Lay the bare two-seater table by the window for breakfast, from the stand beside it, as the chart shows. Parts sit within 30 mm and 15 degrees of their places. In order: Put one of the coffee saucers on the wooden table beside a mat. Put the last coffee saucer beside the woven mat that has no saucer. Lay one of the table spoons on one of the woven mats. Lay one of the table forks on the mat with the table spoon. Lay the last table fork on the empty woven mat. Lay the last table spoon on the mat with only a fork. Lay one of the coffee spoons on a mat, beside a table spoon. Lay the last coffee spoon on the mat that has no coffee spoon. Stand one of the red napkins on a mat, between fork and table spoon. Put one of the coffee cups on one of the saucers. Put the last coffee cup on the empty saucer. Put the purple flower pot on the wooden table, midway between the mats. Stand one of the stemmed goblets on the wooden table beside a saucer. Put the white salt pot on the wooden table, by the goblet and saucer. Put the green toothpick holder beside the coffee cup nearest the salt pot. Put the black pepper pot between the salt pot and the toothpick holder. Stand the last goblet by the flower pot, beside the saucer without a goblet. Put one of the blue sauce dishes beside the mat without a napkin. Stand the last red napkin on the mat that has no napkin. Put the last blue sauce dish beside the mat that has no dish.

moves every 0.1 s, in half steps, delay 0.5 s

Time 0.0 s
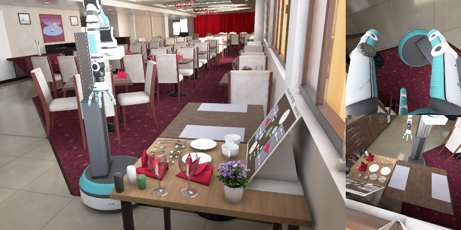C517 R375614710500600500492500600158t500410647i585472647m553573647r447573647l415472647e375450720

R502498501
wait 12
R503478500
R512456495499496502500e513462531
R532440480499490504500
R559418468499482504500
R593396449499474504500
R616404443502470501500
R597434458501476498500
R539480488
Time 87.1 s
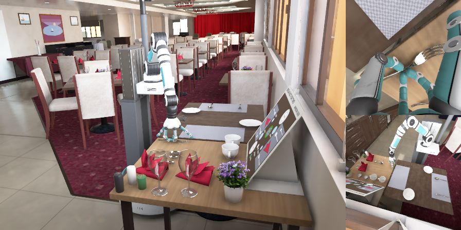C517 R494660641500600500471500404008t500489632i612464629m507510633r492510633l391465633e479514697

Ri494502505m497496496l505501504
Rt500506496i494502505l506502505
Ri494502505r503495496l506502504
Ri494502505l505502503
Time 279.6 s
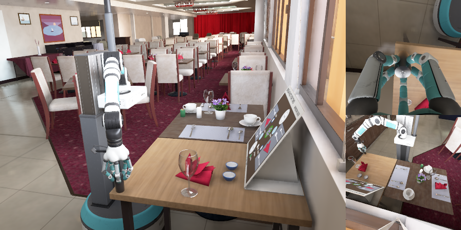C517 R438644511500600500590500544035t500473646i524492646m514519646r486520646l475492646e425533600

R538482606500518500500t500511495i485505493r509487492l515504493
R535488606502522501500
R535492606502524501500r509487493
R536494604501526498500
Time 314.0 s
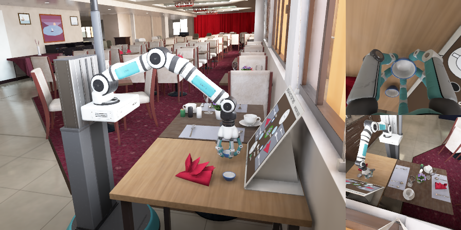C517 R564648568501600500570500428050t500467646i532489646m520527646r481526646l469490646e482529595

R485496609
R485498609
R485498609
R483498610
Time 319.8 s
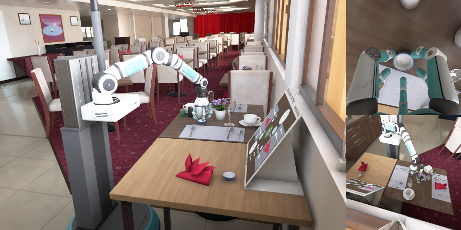C517 R546650718500600500570500428068t500458647i540487647m525534647r475534646l460487646e474534669

Rt500463502i559481492m519527502r480527503l441481492
Rt500463499i555482487m523533498r476533499l445482487
Rt500473496i543486480m517524496r483523496l458486481
Rr490513496
Ri511496491
Rt500498499l495498495
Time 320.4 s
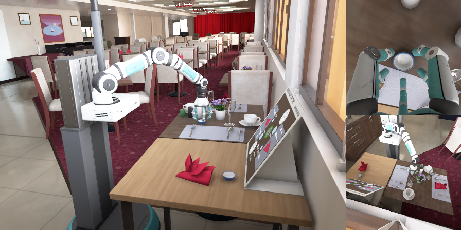C517 R546650718500600500570500428094t500444650i558481650m532544650r468544650l442481650e474534669

Rl497499497
R496494492t500506500m498497500r502498500
R494490472t500510500m496494500r504495500
R493486448500502500500t500512500m495492500r506493500
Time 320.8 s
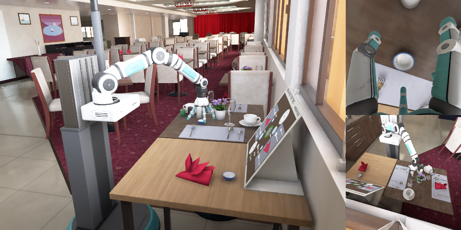C517 R546650718500600500570500428158t500412647i607465634m551571647r448571647l392465634e474534669

R490480424500506500500t500510500m494492500r506492500
R488478407500510500500t500507500m494492500r506492500
R487476399500514500500t500505500m494491500r506491500
R485476395500516500500t500504500m493491500r506491500
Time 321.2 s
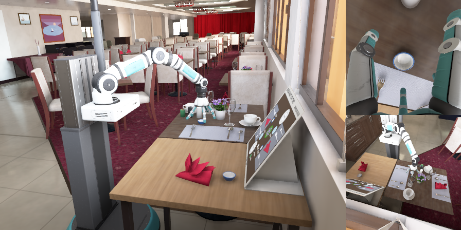C517 R546650717500600500570500428158t500413647i613463629m551571647r448571647l389464631e474532667

R486474393500518500500t500505500m493491500r506491500
R486474393499518502500t500506500m493491500r507491500
R486476393499518502500t500507500m493491500r507491500
R485476395499518502500t500508500m497496500r503497500
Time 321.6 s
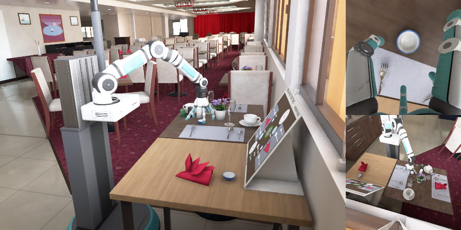C517 R544647703500600500567500425136t500425647i613463629m545562647r455562647l389464631e473523661

R487476396500518500500t500508500m497496500r503497500
R488476395498518499500t500508500r502497500
R486476393497518500500t500498500r501498500
R485474395499518502500t500506499i498501502m495492499r506491499l500500499
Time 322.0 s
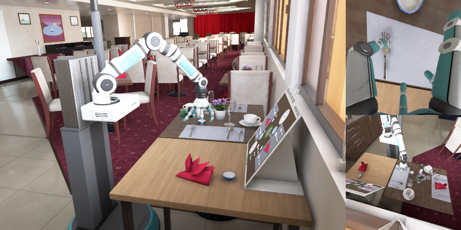C517 R542642680500600500556500417115t500431647i613463629m537551647r462552647l389464631e471512649

R487474396500518500500t500502500i500501500m500499500r501499500l498499498
R488476395500518500500t500504500i501500499m501501500
R486478393499518502500t500501500r498503500
R486476393499518502500
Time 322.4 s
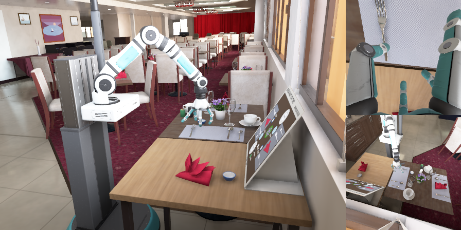C517 R539636654500600500543500410098t500442647i613463629m533545647r467546647l389464631e467502635

R485476395498518499500
R485476395498520499500l499500499
R486476393499518502500
R488476395499518502500
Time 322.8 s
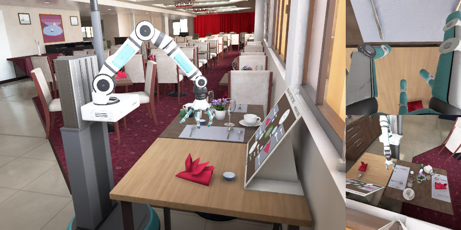C517 R536631631500600501530501405093t500444647i612464630m532543647r469543647l389464631e463497624

R488476395500518500500
R487476396498518499500
R485476395497518500500
R486476393499518502500
